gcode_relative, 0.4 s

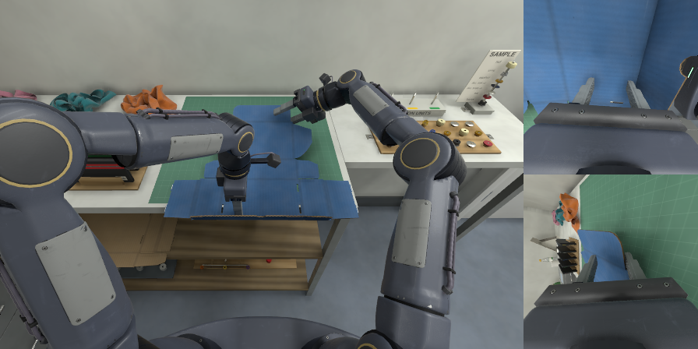R 710 -69 897, 21 79 -58, 16 -61 -78, 51. L 430 57 835, -1 0 -100, -100 1 1, 59. Base. Head 0 49. Camera 50 -1 1378, 66 0 -75, 0 -100 0

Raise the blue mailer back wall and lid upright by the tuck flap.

T1 G91 G1 X-26.8 Y4.7 Z36.9 A-3.4 B-10.1 C12.1 S50.3
T2 G91 G1 X0.0 Y0.0 Z0.0 A0.0 B0.0 C0.0 S59.8
